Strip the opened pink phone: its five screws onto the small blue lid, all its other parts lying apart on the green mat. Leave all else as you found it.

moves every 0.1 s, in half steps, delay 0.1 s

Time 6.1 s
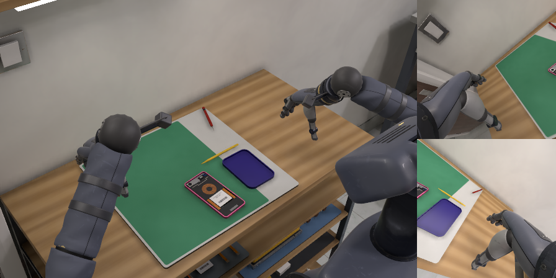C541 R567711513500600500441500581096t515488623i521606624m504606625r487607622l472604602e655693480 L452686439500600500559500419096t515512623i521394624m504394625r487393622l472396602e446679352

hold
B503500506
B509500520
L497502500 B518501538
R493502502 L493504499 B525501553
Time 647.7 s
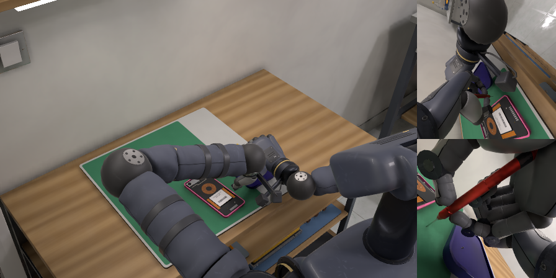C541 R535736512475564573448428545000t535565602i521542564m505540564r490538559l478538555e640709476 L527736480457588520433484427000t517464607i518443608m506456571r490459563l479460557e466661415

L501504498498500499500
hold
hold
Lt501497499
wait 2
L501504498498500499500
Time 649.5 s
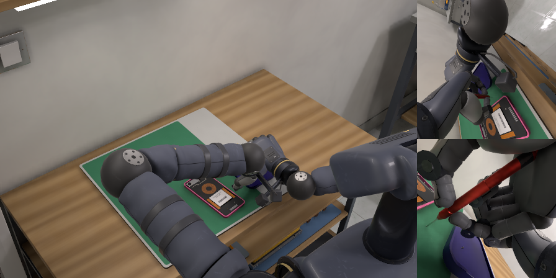C541 R535736512475564573448428545000t535565602i521542564m505540564r490538559l478538555e640709476 L527736479458589519433484428000t517464607i518443608m506456569r490459561l479460555e466661415

Lm500500497l501499498
Lr500499497l500499498
Lm500500497l500499498
hold
L500502497500500500500m500500497r499499498
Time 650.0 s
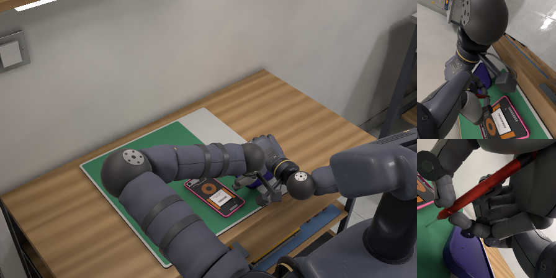C541 R535736512475564573448428545000t535565602i521542564m505540564r490538559l478538555e640709476 L527736479458589519433484428000t517464607i518443608m506455566r490459558l478459552e466661415

L500502497502500501500
L500500500
L500498500
L500496500
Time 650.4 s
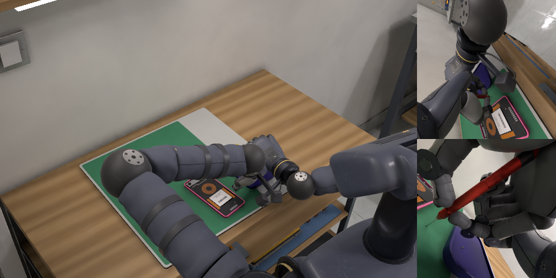C541 R535736512475564573448428545000t535565602i521542564m505540564r490538559l478538555e640709476 L527736479458588520433484427000t518464607i518443608m506455564r490458556l478458551e466661415

L496492502492500494500
L493486505483500486500
L496484505478500482500
L503486500477500481500e495494493
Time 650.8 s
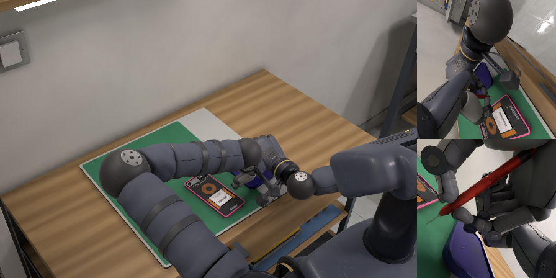C541 R535736512475564573448428545000t535565602i521542564m505540564r490538559l478538555e640709476 L526735480462591514432483428000t518464607i518443608m506455563r490458556l478458551e465660413

L507490495477498478500
L508490491477498478500
L507490488478500479500
L508492491481500482500
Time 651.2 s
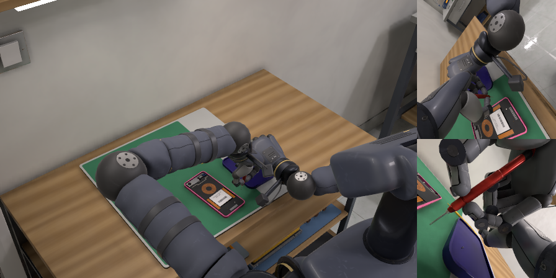C541 R535736512475564573448428545000t535565602i521542564m505540564r490538559l478538555e640709476 L528733478477597497430481431000t518464607i518443608m506455563r490458556l478458551e463661412

L505496494489500488500
L501498498495500496500
hold
hold
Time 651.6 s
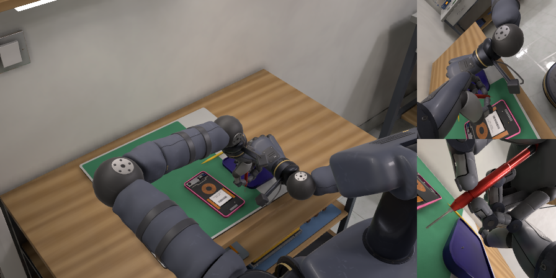C541 R535736512475564573448428545000t535565602i521542564m505540564r490538559l478538555e640709476 L529731476486598488428482433000t518464607i518443608m506455563r490458556l478458551e462664412

hold
L500500497502508501500
L498498493503518503500
R498498499 L493496489503532503500
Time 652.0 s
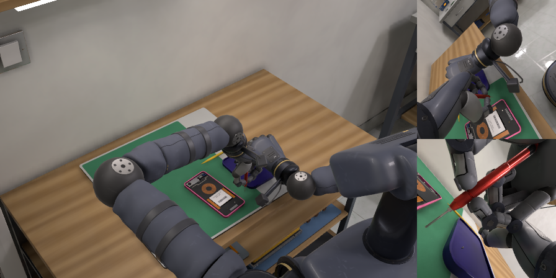C541 R535736512475564573448428545000t535565602i521542564m505540564r490538559l478538555e640709476 L529731476484598490426481436000t518464607i518443608m506455563r490458556l478458551e462664412

R495498496 L489494485502544501500e489510491
R494498492 L486498483500552500500
R492498491 L486500483500558500500
R490498490 L484502482500560500500
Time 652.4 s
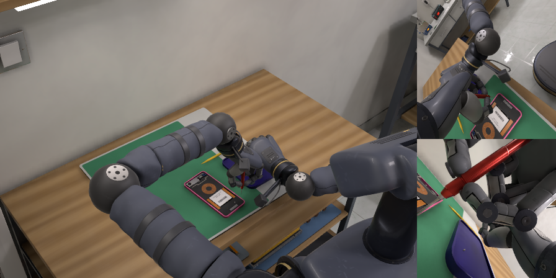C541 R534736511475564573448428545000t535565602i521542564m505540564r490538559l478538555e639709476 L527731473481598497408481464000t518464607i518443608m506455563r490458556l478458551e460667411

R487498487 L484502482500558500500
R484498484 L489502485500550500500
R484500484 L492502488500540500500e505506507
R486500486 L494504492499526502500
